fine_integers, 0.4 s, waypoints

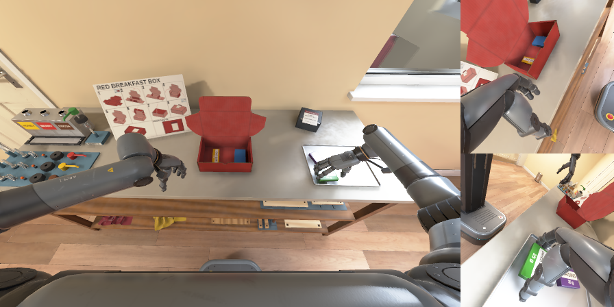R 503 -459 25, 0 1 -100, 1 100 1, 96, tips 17 -11 123, 29 104 124, 6 104 125, -18 104 121. L 419 215 129, -26 16 -95, -83 47 31, 69, tips 17 -4 124, 27 -90 125, 6 -90 125, -16 -90 121. Base. Head 0 52. Camera 125 0 669, 62 0 -79, 0 -100 0
50274,-45891,2519,-158,-31387,-83,9600,1714,-1074,12256,2884,10382,12410,560,10440,12473,-1770,10386,12141,41866,21482,12865,14957,-25576,-4055,6910,1659,-407,12392,2746,-8957,12489,560,-8977,12458,-1642,-8974,12149,0,0,0,-16,9073

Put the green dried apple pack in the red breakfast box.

50305,-45888,2124,-151,-31393,-83,8205,1727,-148,12464,2872,9666,12598,560,10171,12472,-1759,10013,12139,41883,21485,12855,14955,-25574,-4056,6931,1669,-380,12389,2707,-8941,12486,560,-8999,12460,-1608,-8998,12147,2,0,0,-13,9073
